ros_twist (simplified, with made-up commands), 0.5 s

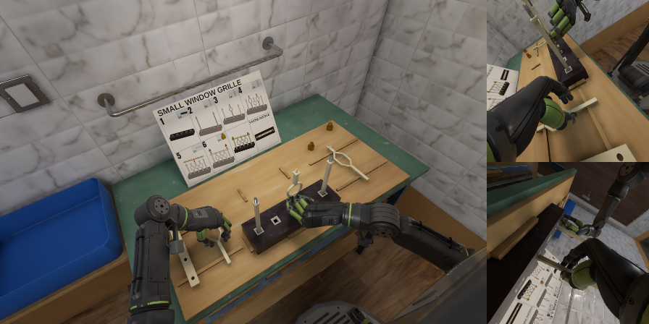R 421 0 126, 98 5 -20, -5 100 2, 4, tips 15 35 124, 23 54 126, 5 54 125, -10 43 56, -22 42 51. L 461 237 65, -16 -2 -99, 0 100 -2, 26, tips 15 -26 124, 23 -68 125, 6 -67 126, -10 -40 66, -21 -39 60. Base. Camera 132 265 731, 61 -27 -74, -49 -87 -10

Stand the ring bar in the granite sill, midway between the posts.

right_twist: {linear: {x: -0.002, y: 0.002, z: -0.033}, angular: {x: -0.04, y: -0.03, z: 0.00}}
right_gripper: {position: 0.000}
right_thumb: {thumb_x: 0.000, thumb_y: 0.000, thumb_z: 0.000}
right_index: {index_x: 0.000, index_y: 0.000, index_z: 0.000}
right_middle: {middle_x: 0.000, middle_y: 0.000, middle_z: 0.000}
right_ring: {ring_x: 0.000, ring_y: 0.000, ring_z: 0.000}
right_little: {little_x: 0.000, little_y: 0.000, little_z: 0.000}
left_twist: {linear: {x: 0.000, y: 0.000, z: 0.000}, angular: {x: 0.00, y: 0.00, z: 0.00}}
left_gripper: {position: 0.027}
left_thumb: {thumb_x: 0.000, thumb_y: 0.000, thumb_z: 0.000}
left_index: {index_x: 0.000, index_y: 0.000, index_z: 0.000}
left_middle: {middle_x: 0.000, middle_y: 0.000, middle_z: 0.000}
left_ring: {ring_x: 0.000, ring_y: 0.000, ring_z: 0.000}
left_little: {little_x: 0.000, little_y: 0.000, little_z: 0.000}
cmd_vel: {linear: {x: 0.000, y: 0.000}, angular: {z: 0.000}}
